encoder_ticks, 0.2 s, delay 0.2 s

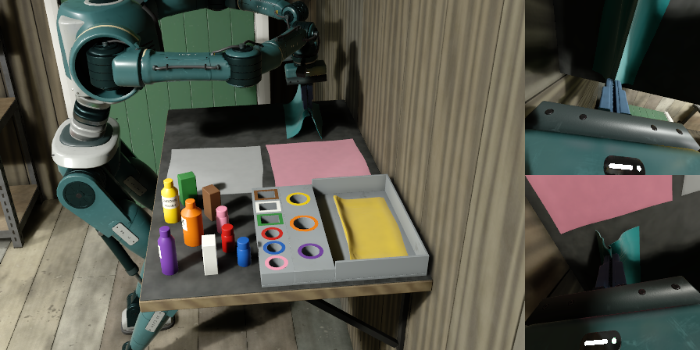R joints 88 11 -90 67 86 -87 -30, 554 -26 914, 6 1 -100, -100 6 -6, 3. L joints 92 30 -95 77 -91 82 -47, 568 165 916, 9 -1 -100, -99 5 -9, 3. Torso joints 360. Base. Camera 270 -1606 1608, 8 86 -50, 99 -11 -3
3053,2168,1024,2810,3025,1060,1703,3,3093,2394,964,2919,1018,2985,1516,3,360,0,0,2048

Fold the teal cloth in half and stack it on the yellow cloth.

3114,2196,1023,2853,3031,1053,1714,5,3142,2393,982,2944,1010,3006,1552,5,358,0,0,2048
